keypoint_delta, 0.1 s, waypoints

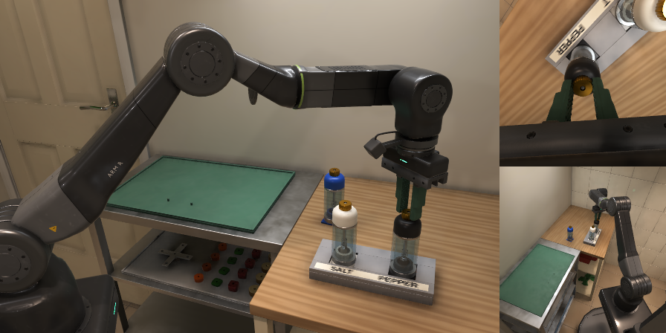R 269 432 683, 0 100 0, -44 0 90, 23. Base. Camera 603, -3 43 90, 100 7 0

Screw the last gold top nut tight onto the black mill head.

R500503500505500491495500511 B500500500
